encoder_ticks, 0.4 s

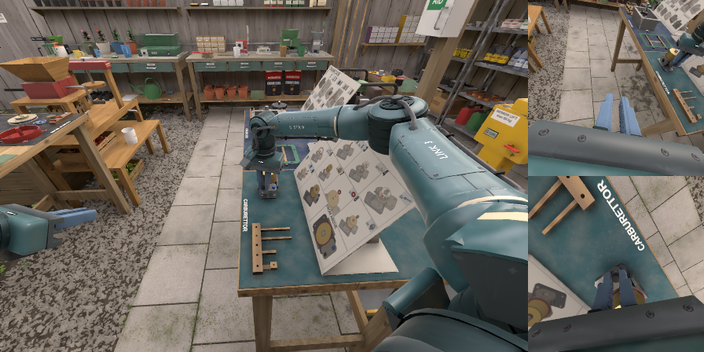R joints 93 40 -110 69 -81 74 -104, 569 -300 66, 1 0 -100, 76 65 0, 12. L joints 44 47 -38 115 -117 59 5, 531 127 192, 58 -58 -57, -71 -71 0, 12. Torso joints 433. Base. Camera 105 -42 511, 69 -39 -61, -49 -87 0
3110,2501,796,2828,1124,2890,869,12,2548,2578,1613,3355,716,2722,2101,12,433,0,0,2048

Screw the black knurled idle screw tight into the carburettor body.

3110,2501,796,2827,1124,2890,915,0,2548,2578,1613,3355,716,2722,2101,12,433,0,0,2048
